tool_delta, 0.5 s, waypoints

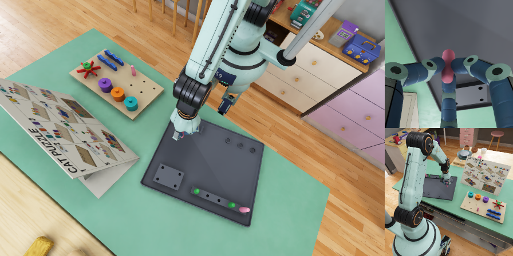R 49 583 251, 0 100 -1, 45 0 -89, 9, tips 0 -14 145, 10 6 144, -10 6 144. Base. Camera 688, 13 90 42, 99 -14 0

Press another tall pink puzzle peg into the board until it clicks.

R482307500501500502491t500516491i480488486m519488486
